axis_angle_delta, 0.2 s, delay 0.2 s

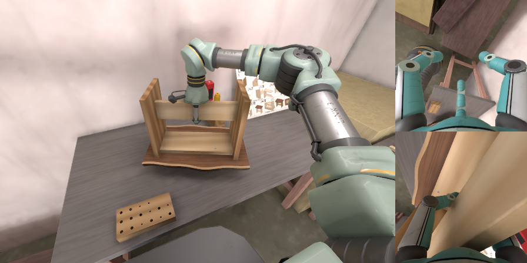R 584 -221 1067, -1 0 -100, 91 -42 -1, 0, tips 0 -10 145, 5 1 145, -4 1 146. L 367 748 1120, -2 2 -100, 59 81 0, 75, tips 0 45 146, 39 -23 146, -39 -23 146. Base. Head -22 41. Camera 111 -31 1449, 70 -29 -66, -38 -93 0

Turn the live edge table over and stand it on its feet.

right position: -0.2 0.0 3.1; rotation: 1.00 -0.09 0.04 0.2; gripper: 5.0; thumb: 0.0 3.1 -2.5; index: -3.7 -1.9 -4.1; middle: 4.0 -2.1 -4.6
left position: -0.2 0.0 0.0; rotation: -0.24 -0.97 0.08 0.1; gripper: 7.4; thumb: 0.0 0.0 0.0; index: 0.0 0.0 0.0; middle: 0.0 0.0 0.0
base: 0.0 0.0 0.0
